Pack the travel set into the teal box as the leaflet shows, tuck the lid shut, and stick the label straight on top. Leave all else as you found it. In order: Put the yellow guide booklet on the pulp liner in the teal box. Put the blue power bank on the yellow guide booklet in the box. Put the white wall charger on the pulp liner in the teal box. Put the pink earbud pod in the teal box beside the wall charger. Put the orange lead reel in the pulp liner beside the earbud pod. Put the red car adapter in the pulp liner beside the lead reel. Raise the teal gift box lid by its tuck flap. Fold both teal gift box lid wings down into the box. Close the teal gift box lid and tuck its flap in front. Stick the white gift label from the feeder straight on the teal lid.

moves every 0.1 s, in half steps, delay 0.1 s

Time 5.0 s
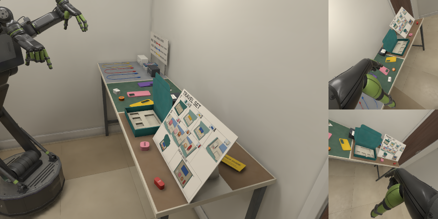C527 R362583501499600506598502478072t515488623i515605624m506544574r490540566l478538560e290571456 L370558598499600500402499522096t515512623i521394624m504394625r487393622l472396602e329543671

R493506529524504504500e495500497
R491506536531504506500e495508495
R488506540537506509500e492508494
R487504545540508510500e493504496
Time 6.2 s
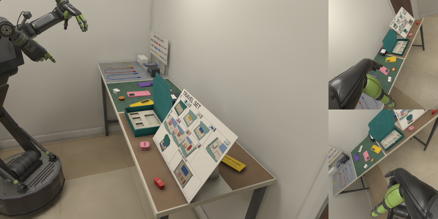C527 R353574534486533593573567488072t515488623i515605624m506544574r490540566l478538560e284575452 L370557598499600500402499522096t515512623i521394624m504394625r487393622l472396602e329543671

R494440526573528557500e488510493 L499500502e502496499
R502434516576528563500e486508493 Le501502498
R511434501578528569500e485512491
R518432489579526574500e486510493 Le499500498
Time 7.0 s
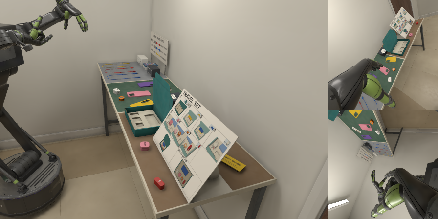C527 R365545528551441562488567573072t515488623i515605624m506544574r490540566l478538560e277578449 L370558598499600500402499521096t515512623i521394624m504394625r487393622l472396602e329543671

R552484429588514593500e484512494
R550500423590512592500e484508494
R550516421593510594500
R545530420594508591500
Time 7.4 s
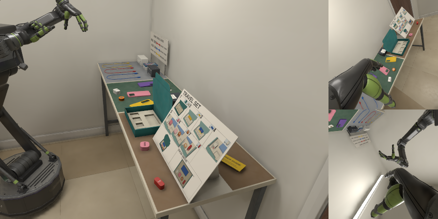C527 R378545510592467521474489596072t515488623i515605624m506544574r490540566l478538560e272580448 L370558598499600500402499521096t515512623i521394624m504394625r487393622l472396602e329543671

R540544423595506589500
R533556427596506584500
R525564431596508582500
R517568440595508579500
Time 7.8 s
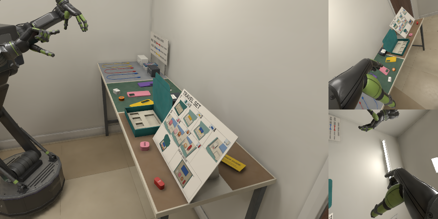C527 R386557495598515511504427568072t515488623i515605624m506544574r490540566l478538560e269582447 L370558598499600500402499521096t515512623i521394624m504394625r487393622l472396602e329543671

R512572443592512575500
R509570446585514571500
R503568450577516567500e491494498
R500564452568520563500
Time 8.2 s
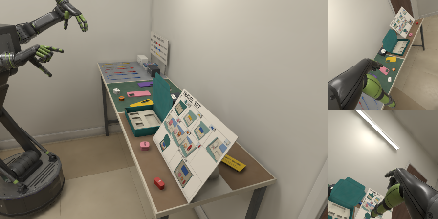C527 R388577481576557531560420501072t515488623i515605624m506544574r490540566l478538560e265581446 L370558598499600501402499522096t515512623i521394624m504394625r487393622l472396602e329543671

R496560462557518560500
R491548467546514556500
R486536477530508550500
R484524486519502542500
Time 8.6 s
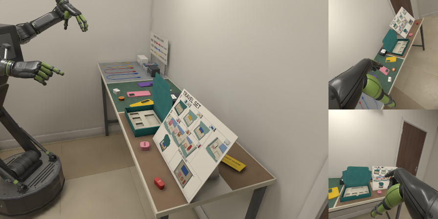C527 R386590474552571547585457471072t515488623i515605624m506544574r490540566l478538560e266580446 L370558598499600501402499522096t515512623i521394624m504394625r487393622l472396602e329543671

R481514492513498534500
R479508497508494531500
R477502500505490526500
R478496504504488522500
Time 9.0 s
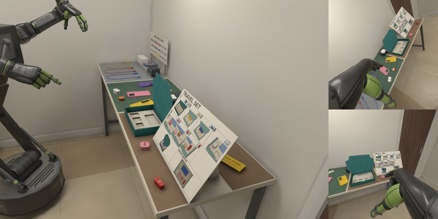C527 R381593473532577555594481472072t515488623i515605624m506544574r490540566l478538560e269579446 L370558598499600501402499522096t515512623i521394624m504394625r487393622l472396602e329543671

R479492506503488518500
R479490507502486516500
R479490507504486514500
R481490507503488510500
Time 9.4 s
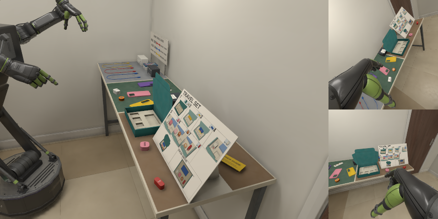C527 R376592474516579559598494481072t515488623i515605624m506544574r490540566l478538560e271578447 L370558598499600501402499521096t515512623i521394624m504394625r487393622l472396602e329543671

R485490506502490506500
R487492505502494506500
R491494506501496504500
R495496505501496502500
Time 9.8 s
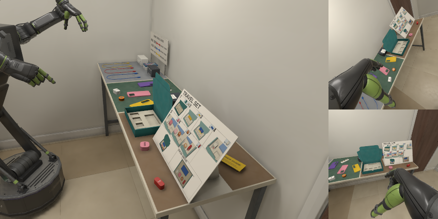C527 R374590475510579561599498487072t515488623i515605624m506544574r490540566l478538560e272577447 L370558598499600501402499521096t515512623i521394624m504394625r487393622l472396602e329543671

R497496503
hold
hold
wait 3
R497496505
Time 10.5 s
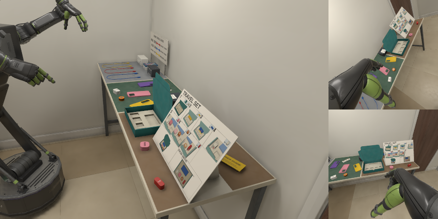C527 R373590475509579561599498488072t515488623i515605624m506544574r490540566l478538560e272577447 L370558598499600501402499522096t515512623i521394624m504394625r487393622l472396602e329543671

hold
R497496503
hold
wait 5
L493508527500498500500
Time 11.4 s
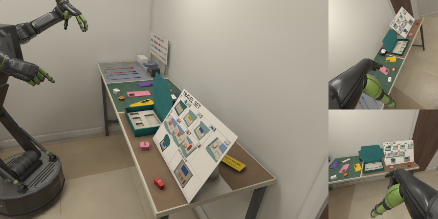C527 R373590475509579561599498488072t515488623i515605624m506544574r490540566l478538560e272577447 L370558598499600501402499521096t515512623i521394624m504394625r487393622l472396602e329543671

L486520557500494500500
L479532586500492500500
L476538606500490500500
L475542616498488501500
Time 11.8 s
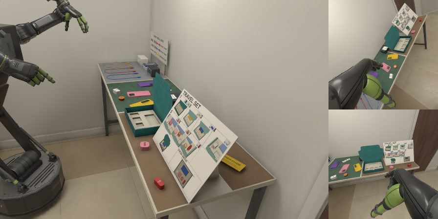C527 R373590475509579561599498488072t515488623i515605624m506544574r490540566l478538560e272577447 L367563611499600501401499517096t515512623i521394624m504394625r487393622l472396602e322551684

L473544617500488500500
L473546617500488500500
L473546619500488500500
L473544617500488500500
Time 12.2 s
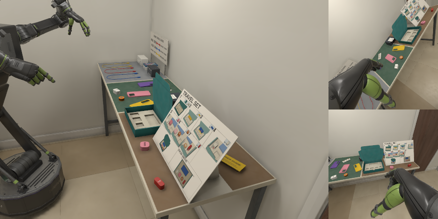C527 R373590475509579561599498488072t515488623i515605624m506544574r490540566l478538560e272577447 L361573637500600499400500508096t515512623i521394624m504394625r487393622l472396602e304566701

L474544614502488499500
L474542608502488499500
L476538597500490500500
L482528575501492502500
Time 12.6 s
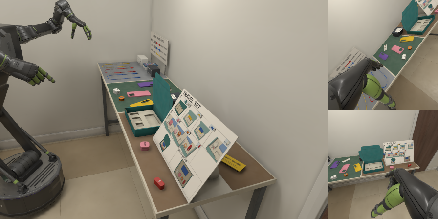C527 R373590475509579561599498488072t515488623i515605624m506544574r490540566l478538560e272577447 L356583661501600499400501499096t515512623i521394624m504394625r487393622l472396602e284578708

L488518551502494501500e466526503
L494508524
hold
L498500499500500500500
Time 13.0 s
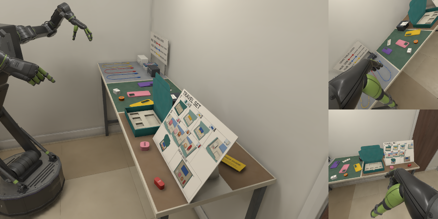C527 R373590476509579561599498488072t515488623i515605624m506544574r490540566l478538560e272577448 L354587671500600500400500495096t515512623i521394624m504394625r487393622l472396602e280581709

L496498499
hold
B500499500
B502497502
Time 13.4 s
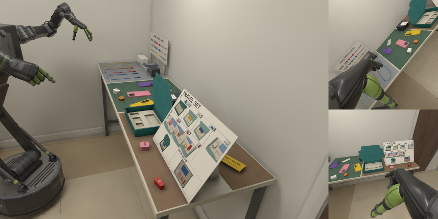C527 R373590475509579561599498488072t515488623i515605624m506544574r490540566l478538560e272577447 L354587671500600500400500495096t515512623i521394624m504394625r487393622l472396602e279581709

B505493505
B507489507
B510484509
B512481512
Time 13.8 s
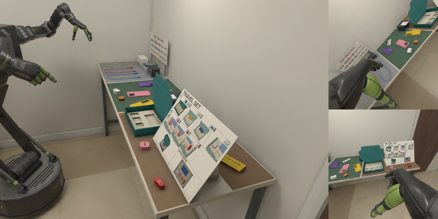C527 R376589475508579561599498489072t515488623i515605624m506544574r490540566l478538560e275577445 L354587670500600500400500494096t515512623i521394624m504394625r487393622l472396602e279581706

B515477514
B517473516
B519470518
B521467521
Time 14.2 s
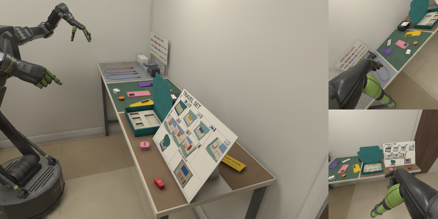C527 R385590468505579561600498494072t515488623i515605624m506544574r490540566l478538560e288577432 L354587662500600500401500489096t515512623i521394624m504394625r487393622l472396602e277581693

B524463523
B527460525
B528457526
B530454528
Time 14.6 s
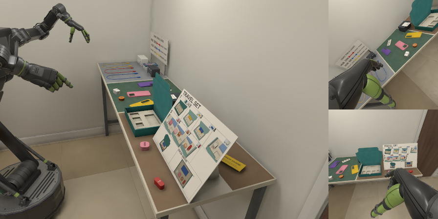C527 R400590460501579562600498501072t515488623i515605624m506544574r490540566l478538560e307577416 L355587651500600500402500482096t515512623i521394624m504394625r487393622l472396602e276581675

B532452530
B534449532
B535447533
B536446534
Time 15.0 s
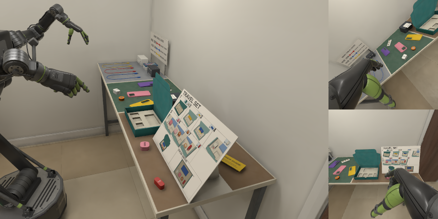C527 R421590450495579561599498510072t515488623i515605624m506544574r490540566l478538560e332577398 L358587636500600500404500473096t515512623i521394624m504394625r487393622l472396602e277581653

B537444535
B538443536
B539441537
B541439538
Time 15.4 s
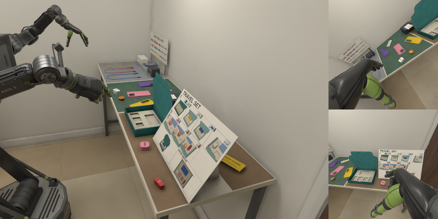C527 R445590442488579561598498521072t515488623i515605624m506544574r490540566l478538560e363577380 L363587620500600500407500463096t515512623i521394624m504394625r487393622l472396602e280581628

B541438538
B541439538
B541439538
B542438539
